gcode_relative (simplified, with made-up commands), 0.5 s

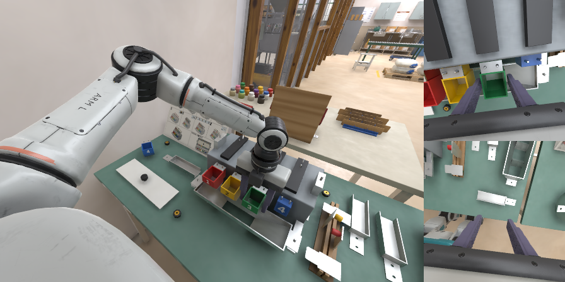R 320 -335 1092, 0 0 -100, 0 -100 0, 63. L 457 120 912, 0 0 -100, -1 -100 0, 62. Base. Head 36 37. Camera 140 51 1372, 64 47 -60, 59 -81 0

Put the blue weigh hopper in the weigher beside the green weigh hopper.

T2 G91 G1 X0.3 Y14.7 Z51.4 A0.1 B-0.2 C1.5 S62.4
